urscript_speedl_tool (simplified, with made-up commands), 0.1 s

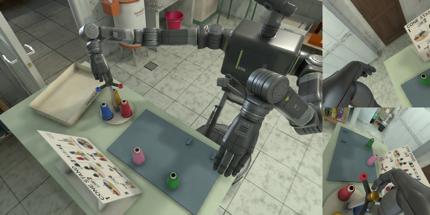R -262 695 726, 1 100 0, 38 -1 -92, 28, tips 15 25 124, 24 68 125, 6 68 125, -10 40 66, -22 39 59. L 181 562 281, 0 100 0, 56 0 83, 96, tips 15 12 123, 21 -106 124, 4 -106 125, -13 -107 122, -28 -104 102. Camera 941, -1 78 63, 100 1 0

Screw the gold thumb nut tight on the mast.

right: speedl(in_tool([0.000, 0.001, 0.000, 0.00, 0.00, 0.00]), a=5)
right: rq_move(204)
right: set_thumb([0.000, 0.000, 0.000])
right: set_index([0.000, 0.000, 0.000])
right: set_middle([0.000, 0.000, 0.000])
right: set_ring([0.000, 0.000, 0.000])
right: set_little([0.000, 0.000, 0.000])
left: speedl(in_tool([-0.004, 0.003, -0.002, 0.00, 0.00, 0.00]), a=5)
left: rq_move(0)
left: set_thumb([0.000, 0.000, 0.000])
left: set_index([0.000, 0.000, 0.000])
left: set_middle([0.000, 0.000, 0.000])
left: set_ring([0.000, 0.000, 0.000])
left: set_little([0.000, 0.000, 0.000])
